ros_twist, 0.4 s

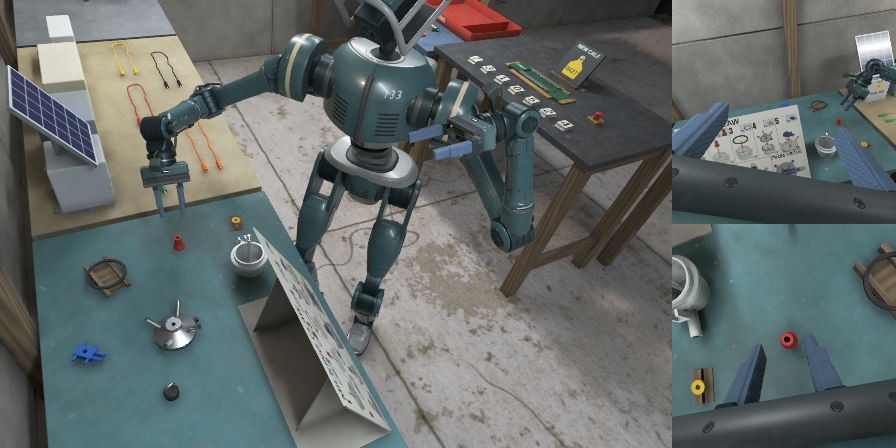R 473 -359 116, 35 35 -87, 71 -70 0, 40. L 351 198 466, 64 -74 -21, -76 -56 -33, 110. Base. Camera 1155 282 983, -69 -20 -70, -39 91 12

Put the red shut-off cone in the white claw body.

right_twist: {linear: {x: 0.014, y: 0.020, z: -0.085}, angular: {x: -0.02, y: 0.01, z: 0.00}}
right_gripper: {position: 0.040}
left_twist: {linear: {x: 0.000, y: 0.000, z: 0.000}, angular: {x: 0.00, y: 0.00, z: 0.00}}
left_gripper: {position: 0.110}
cmd_vel: {linear: {x: 0.000, y: 0.000}, angular: {z: 0.000}}
